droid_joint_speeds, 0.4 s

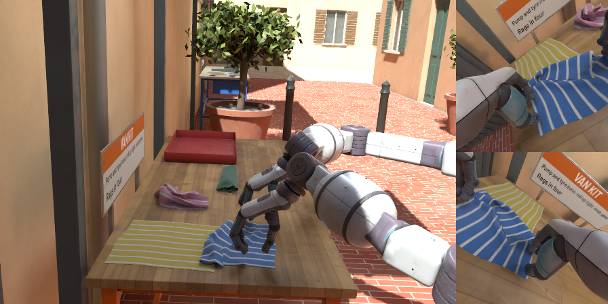R joints 125 45 -83 104 57 -78 62, 844 -153 893, 1 0 -100, 100 -3 1, 34, tips 21 32 153, 30 85 154, 6 87 154. L joints 119 37 -74 97 54 -81 55, 872 90 903, 1 1 -100, -100 6 -1, 36, tips 21 -30 153, 30 -86 154, 6 -86 154. Torso joints 268. Base. Camera 964 1219 1459, -1 -97 -26, -100 -1 4

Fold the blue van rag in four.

[-0.01, 0.00, -0.01, 0.00, -0.01, 0.01, 0.01, 0.70, 0.000, -0.006, 0.000, 0.000, 0.000, 0.000, 0.000, 0.000, 0.000, -0.01, 0.03, -0.02, 0.06, -0.01, 0.00, 0.04, 0.70, 0.000, 0.000, 0.000, 0.000, 0.000, 0.000, 0.000, 0.000, 0.000, 0.006, 0.000, 0.000, 0.000]
